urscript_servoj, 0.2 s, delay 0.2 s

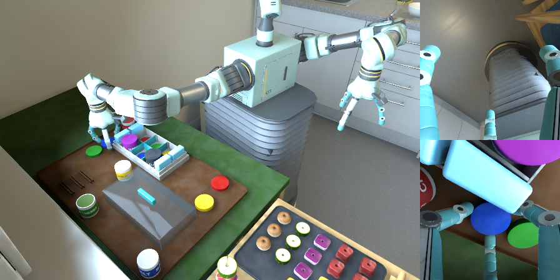R joints 131 72 55 97 48 101 56, -172 -642 799, 0 0 -100, 19 -98 0, 57, tips 0 -35 147, 32 19 146, -32 19 147. L joints 115 11 -89 88 -106 119 -51, 452 -11 946, 0 0 -100, 0 -100 0, 142, tips 0 82 147, 71 -41 147, -71 -41 147. Torso joints 163. Base. Camera 800 -913 1547, -60 48 -63, 64 77 -2
servoj([2.2859, 1.2586, 0.9632, 1.6868, 0.8325, 1.7673, 0.9710]) # right
rq_move(152) # right
set_thumb([0.000, -0.035, 0.147]) # right
set_index([0.032, 0.019, 0.146]) # right
set_middle([-0.032, 0.019, 0.147]) # right
servoj([2.0014, 0.1886, -1.5491, 1.5422, -1.8500, 2.0707, -0.8891]) # left
rq_move(0) # left
set_thumb([0.000, 0.082, 0.147]) # left
set_index([0.071, -0.041, 0.147]) # left
set_middle([-0.071, -0.041, 0.147]) # left
set_torso([0.163])
set_base([0.000, 0.000, 0.0000])

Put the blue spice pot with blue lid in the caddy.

servoj([2.2871, 1.2599, 0.9653, 1.6849, 0.8299, 1.7668, 0.9720]) # right
rq_move(190) # right
set_thumb([0.000, 0.005, 0.125]) # right
set_index([-0.015, -0.008, 0.113]) # right
set_middle([0.015, -0.008, 0.113]) # right
set_base([0.000, 0.000, -0.0002])
